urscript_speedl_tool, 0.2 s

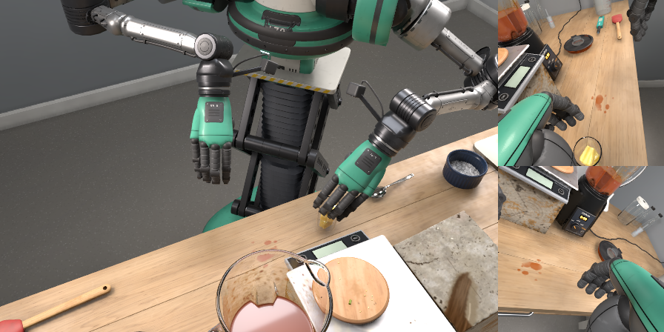R -51 664 637, 0 100 0, -1 0 -100, 63, tips 15 8 124, 21 86 125, 4 86 125, -12 87 122, -28 88 109. L 162 708 602, -27 94 21, 58 -1 81, 70, tips 15 -4 125, 21 -90 126, 4 -89 125, -12 -90 122, -27 -91 108. Camera 822, 0 73 69, 100 0 0

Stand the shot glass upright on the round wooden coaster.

speedl(in_tool([0.000, 0.000, 0.000, 0.00, 0.00, 0.00]), a=5) # right
rq_move(89) # right
set_thumb([0.000, 0.000, 0.000]) # right
set_index([0.000, 0.000, 0.000]) # right
set_middle([0.000, 0.000, 0.000]) # right
set_ring([0.000, 0.000, 0.000]) # right
set_little([0.000, 0.000, 0.000]) # right
speedl(in_tool([-0.023, 0.000, 0.056, 0.00, 0.00, 0.00]), a=5) # left
rq_move(83) # left
set_thumb([-0.001, -0.017, 0.000]) # left
set_index([0.000, 0.015, 0.000]) # left
set_middle([0.000, 0.007, 0.000]) # left
set_ring([0.000, 0.007, 0.000]) # left
set_little([0.000, 0.007, 0.002]) # left
